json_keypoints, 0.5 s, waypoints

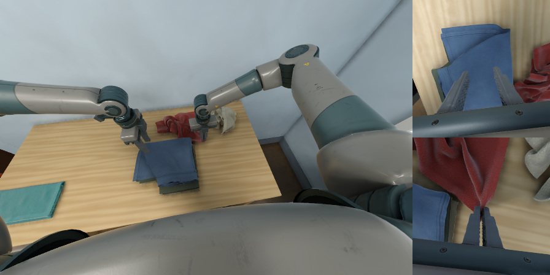R 538 -58 859, 1 0 -100, 7 -100 0, 6. L 466 209 981, 0 0 -100, 100 2 0, 50. Base. Head -9 57. Camera 125 -9 1524, 53 -8 -84, -15 -99 0
{"right": {"points": [537.5, -57.9, 979.2, 537.2, -45.0, 859.2, 539.1, -70.7, 859.2]}, "left": {"points": [466.0, 210.0, 1101.4, 501.0, 210.0, 981.3, 430.7, 208.9, 981.4]}, "base": [0.0, 0.0, 0.000], "head": [-0.151, 1.001]}

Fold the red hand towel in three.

{"right": {"points": [490.9, -75.9, 984.1, 488.4, -62.4, 864.2, 493.0, -89.1, 864.1]}, "left": {"points": [466.0, 209.9, 1101.6, 501.0, 209.9, 981.6, 430.7, 208.9, 981.7]}}
